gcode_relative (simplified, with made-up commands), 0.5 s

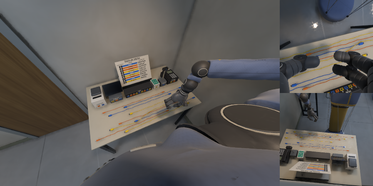R 372 -417 271, 4 18 -98, 26 95 18, 26, tips 0 -25 159, 15 24 160, -15 23 160. Base. Camera 122 -39 937, 57 -23 -79, -38 -92 0

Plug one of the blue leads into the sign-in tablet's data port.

G91 G1 X9.2 Y14.7 Z-1.8 A-0.5 B0.4 C3.3 S25.3
